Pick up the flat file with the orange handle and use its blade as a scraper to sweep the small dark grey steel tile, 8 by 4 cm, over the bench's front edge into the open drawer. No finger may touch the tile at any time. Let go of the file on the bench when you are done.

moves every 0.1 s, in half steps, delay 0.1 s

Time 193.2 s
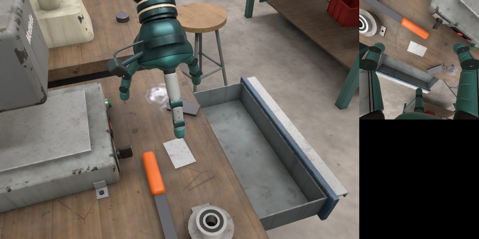C546 R492592353500600500471500596148t500416653i573542653m427542653e549531349

hold
R498502499500504500500t500506500i495497500m505497500
R498504496500508500500t500512500i490494500m510494500
R499510492500516500500t500511500i490494500m510494500
R497514488501526498500t500509500i491495500m509495500
R496518485501532498500t500506500i491495500m509495500
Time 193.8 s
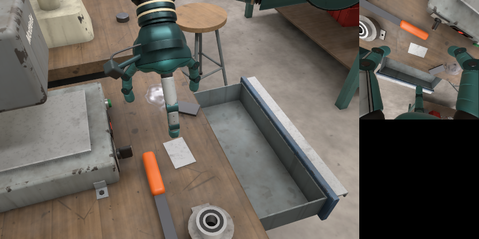C546 R491594352501600500480500598127t500428653i562536653m438536653e550534349

R493520483500534500500t500505500i491495500m509495500
R496522482500536500500t500505500i491495500m509495500
R496520482500536500500t500507500i491495500m509495500
R497520483500536500500t500508500i490494500m510494500
R497518483500536500500t500508500i490494500m510494500
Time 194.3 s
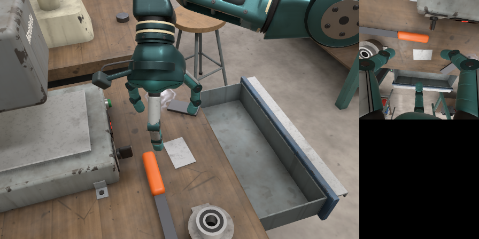C546 R490599347502600500513500599100t500438653i549528653m451528653e554546346

R498518482500536500500t500508500i490494500m510494500
R498520482500536500500t500508500i495497500m505497500
R498520482502536501500t500508500i495497500m505497500
R498518482502534501500t500509500
R500518483499534502500t500501499i497498499m503498499
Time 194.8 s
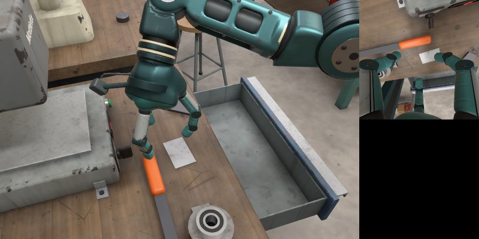C546 R489604342502600500546499589075t500450653i538522653m462522653e559556342

R500518483499536502500t500509498i486492496m514492496
R501518481502536501500t500503500i499499500m501499500
R501518481502536501500t500505501
R498518482502536501500t500501501
R498518482502536501500
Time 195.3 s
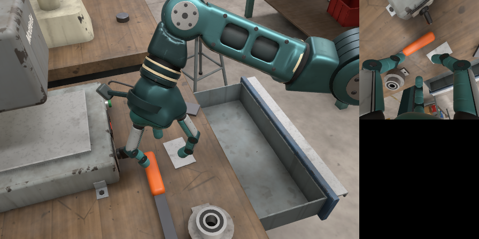C546 R489609337501600500573500568064t500458653i534520652m466520652e564565337

R501518481500536500500
R501520481500534500500
R502520484502534501500
R503518482500534503500
R503514485500528503500
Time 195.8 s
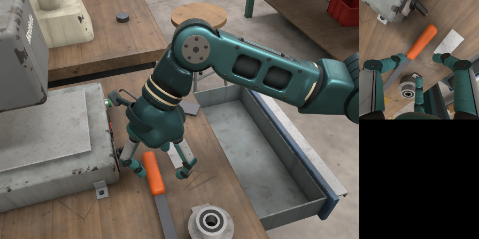C546 R489615332501600500591499540065t500458653i535520653m465520653e568570332

R501508491502518501500
R499504494500510500500
hold
hold
R502502501
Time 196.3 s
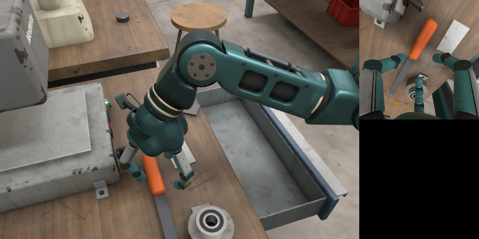C546 R489616330500600500596500529065t500458653i535520653m465520653e570573329

R502506501
R502512501
R500524503
R500534503
R500538503
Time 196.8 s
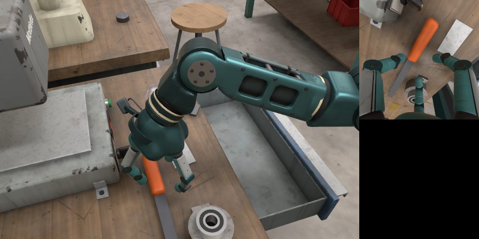C546 R489619330500600500596500529065t500458653i535520653m465520653e571573329

R502536501
R500532500502500501500
R500526500
R500518500
R500512500500500500500
